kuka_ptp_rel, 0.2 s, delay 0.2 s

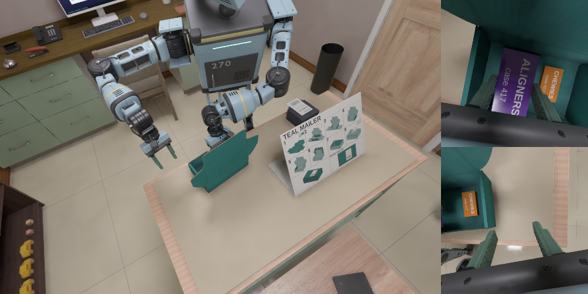R joints 118 72 -107 106 88 -57 2, 517 -370 169, 32 20 -93, 54 -84 0, 61. L joints 99 -14 -97 68 62 -89 111, 482 -123 90, 28 15 -95, 45 -89 -1, 57. Torso joints 442. Base. Camera 1071 -164 917, -61 3 -79, 17 98 -10

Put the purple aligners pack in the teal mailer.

R: PTP_REL {A1 0.00, A2 0.05, A3 0.00, A4 0.04, A5 -0.01, A6 0.01, A7 0.00}
L: PTP_REL {A1 -2.12, A2 -0.61, A3 -0.99, A4 -2.26, A5 -1.45, A6 1.73, A7 -0.48}
L: GRIP(54.3)
